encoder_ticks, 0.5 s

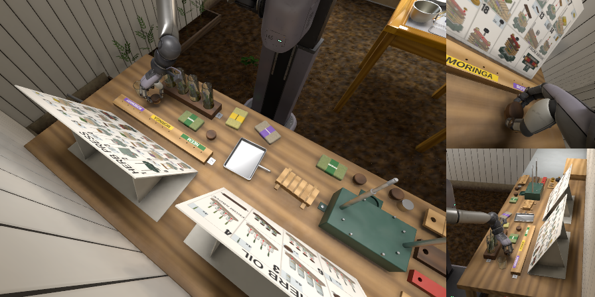R joints 122 53 46 104 65 65 -87, 550 -252 38, 0 1 -100, 82 -58 0, 28, tips 12 18 104, 21 58 105, 5 59 105, -8 34 52. Torso joints 659. Base. Camera 863 277 652, -40 -28 -87, -58 82 0
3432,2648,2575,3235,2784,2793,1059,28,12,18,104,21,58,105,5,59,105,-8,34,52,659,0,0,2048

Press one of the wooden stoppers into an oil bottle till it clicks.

3612,2683,2623,3257,2932,2932,926,13,14,38,99,19,48,102,5,48,101,-8,34,48,659,0,0,2048
